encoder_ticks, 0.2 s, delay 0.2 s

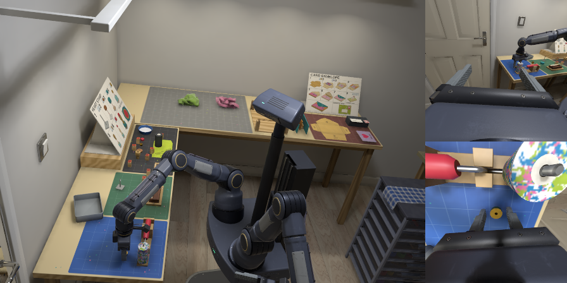R joints -22 67 15 54 -33 73 48, 573 64 16, 0 0 -100, 9 100 0, 46. L joints 94 4 3 106 67 109 43, 254 474 257, 88 -48 -7, -48 -88 -4, 110. Torso joints 415. Base. Camera 637 1182 1285, -27 -81 -53, -96 24 12
1803,2813,2223,2659,1670,2884,2589,46,3113,2095,2085,3252,2815,3287,2533,110,415,0,0,2048

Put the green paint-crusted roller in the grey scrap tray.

1805,2755,2244,2693,1663,2870,2520,70,3113,2095,2084,3252,2814,3287,2533,110,415,0,0,2048
